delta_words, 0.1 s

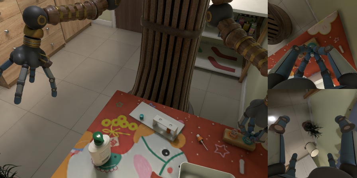R -438 563 595, -29 87 -41, -93 -35 -9, 195, tips 0 -110 179, 110 0 179, 0 109 179, -110 0 179. L 471 688 459, 1 100 -1, 98 -1 -22, 14, tips 0 16 179, 17 -1 178, -1 -17 178, -17 1 179. Base. Camera 762, 0 69 72, 100 0 0

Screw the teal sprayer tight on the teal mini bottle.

R near 1 tipaway 0i501500501m500500500r499500501 L left 1 down 16 away 3 tipaway 1 cw 24 close 13t500488493i482501490m501517491r518499490 B500500500
